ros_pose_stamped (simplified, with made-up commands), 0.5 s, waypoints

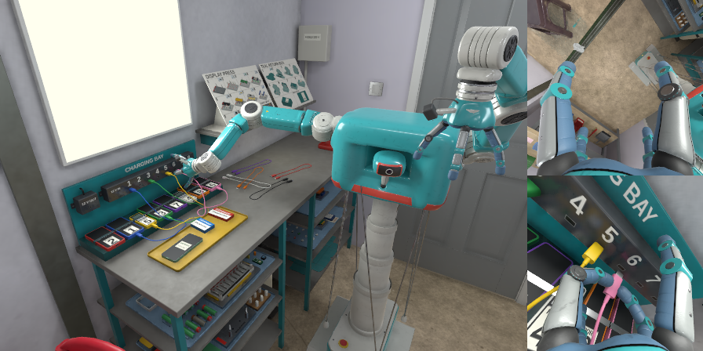R 363 -821 156, -1 -92 -40, -100 1 0, 11, tips 0 -12 112, 75 0 122, 0 12 111, -76 0 122. L 538 218 488, 0 -1 -100, 0 -100 1, 126, tips 0 73 123, 73 0 123, 0 -73 123, -73 0 123. Base. Camera 1248 224 741, -75 -50 -42, -55 84 -2
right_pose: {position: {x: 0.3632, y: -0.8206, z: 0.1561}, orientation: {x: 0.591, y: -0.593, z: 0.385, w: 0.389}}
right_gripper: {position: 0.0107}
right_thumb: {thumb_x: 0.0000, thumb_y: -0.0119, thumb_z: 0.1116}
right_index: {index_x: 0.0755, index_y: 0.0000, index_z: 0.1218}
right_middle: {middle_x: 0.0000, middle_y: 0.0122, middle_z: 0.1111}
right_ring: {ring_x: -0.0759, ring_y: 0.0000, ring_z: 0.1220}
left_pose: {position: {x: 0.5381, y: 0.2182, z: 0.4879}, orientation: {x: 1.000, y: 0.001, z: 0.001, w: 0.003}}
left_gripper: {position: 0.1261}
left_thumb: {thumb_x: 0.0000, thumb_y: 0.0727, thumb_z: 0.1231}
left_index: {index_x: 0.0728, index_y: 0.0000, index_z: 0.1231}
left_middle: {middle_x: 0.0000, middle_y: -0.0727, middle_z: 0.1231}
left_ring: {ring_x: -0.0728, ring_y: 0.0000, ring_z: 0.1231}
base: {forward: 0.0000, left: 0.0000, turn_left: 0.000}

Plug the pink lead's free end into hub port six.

right_pose: {position: {x: 0.3641, y: -0.8307, z: 0.1580}, orientation: {x: 0.600, y: -0.609, z: 0.365, w: 0.368}}
right_gripper: {position: 0.0000}
right_thumb: {thumb_x: 0.0000, thumb_y: 0.0018, thumb_z: 0.1004}
right_index: {index_x: 0.0751, index_y: 0.0000, index_z: 0.1220}
right_middle: {middle_x: 0.0000, middle_y: -0.0079, middle_z: 0.0941}
right_ring: {ring_x: -0.0762, ring_y: 0.0000, ring_z: 0.1217}
left_pose: {position: {x: 0.5380, y: 0.2183, z: 0.4879}, orientation: {x: 1.000, y: 0.001, z: 0.002, w: 0.003}}
left_middle: {middle_x: 0.0000, middle_y: -0.0728, middle_z: 0.1231}
base: {forward: -0.0001, left: 0.0000, turn_left: 0.001}
